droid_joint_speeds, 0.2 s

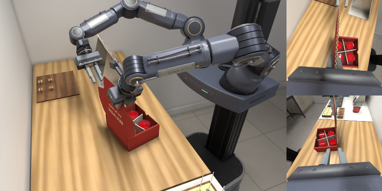R joints 28 62 38 54 -3 76 -99, 614 -174 204, -4 77 -64, 100 6 0, 25. L joints 9 58 34 63 -22 62 -68, 616 48 210, 3 -49 -87, -100 -6 0, 2. Torso joints 580. Base. Camera 895 666 726, -43 -70 -58, -85 52 0

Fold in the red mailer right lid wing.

[-0.10, 0.15, -0.03, 0.01, -0.03, -0.17, 0.01, 0.77, 0.00, 0.00, 0.00, -0.01, 0.00, 0.00, 0.00, 1.00, 0.000, 0.000, 0.000, 0.00]
